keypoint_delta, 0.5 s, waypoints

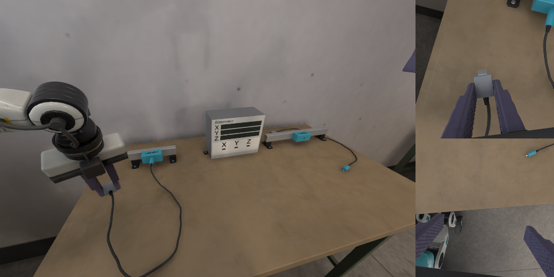R 410 20 268, 0 100 0, 100 0 0, 128. L -271 323 278, -18 96 23, 80 0 60, 27. Base. Head 0 31. Camera 435, 0 51 86, 100 0 0

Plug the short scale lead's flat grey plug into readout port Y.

R500500500 L509484535475499486518499517 B500500500
